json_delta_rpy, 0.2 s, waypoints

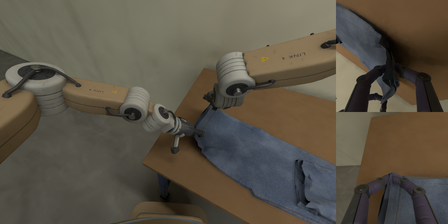R 533 -171 900, 64 -15 -76, -42 -89 -17, 0, tips 0 -11 145, 0 6 144. L 404 -98 841, 25 -65 -72, 35 75 -56, 2, tips 0 10 143, 0 -8 143. Base. Head 3 49. Camera 105 4 1318, 66 4 -75, 6 -100 0

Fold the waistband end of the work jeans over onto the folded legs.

{"right": {"position": {"x": -0.6, "y": -1.3, "z": 3.4}, "rotation": {"roll": 1.6, "pitch": -0.4, "yaw": 0.0}, "thumb": {"thumb_x": 0.0, "thumb_y": 14.0, "thumb_z": -7.0}, "index": {"index_x": 0.0, "index_y": -18.0, "index_z": -9.0}}, "left": {"position": {"x": -3.9, "y": -0.7, "z": 10.4}, "rotation": {"roll": 1.0, "pitch": 0.1, "yaw": 0.0}, "grip": 0.00, "thumb": {"thumb_x": 0.0, "thumb_y": -26.0, "thumb_z": -16.5}, "index": {"index_x": 0.0, "index_y": 37.4, "index_z": -27.3}}}
